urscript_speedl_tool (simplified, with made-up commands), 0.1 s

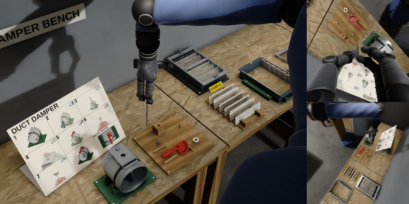R -15 855 951, 0 100 1, -24 1 -97, 3, tips 0 -13 177, 15 18 178, -15 7 175. Base. Camera 2086, 0 68 73, 100 0 0

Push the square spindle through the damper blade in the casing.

speedl(in_tool([-0.055, 0.209, -0.084, 0.01, -0.02, -0.09]), a=5)
rq_move(255)
set_thumb([0.000, 0.000, 0.000])
set_index([0.000, 0.000, 0.000])
set_middle([0.000, 0.000, 0.000])
set_base([0.000, 0.000, 0.00])
